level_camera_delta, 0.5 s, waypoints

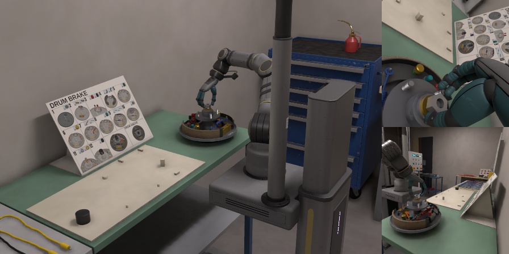R 50 681 1890, -1 100 0, -87 -1 -48, 35, tips 13 16 105, 20 63 105, 5 63 105. Base. Camera 1689, -1 38 92, 100 3 0

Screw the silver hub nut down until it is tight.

R500500501500500500490t500506500i500496500m500496500 B500500500
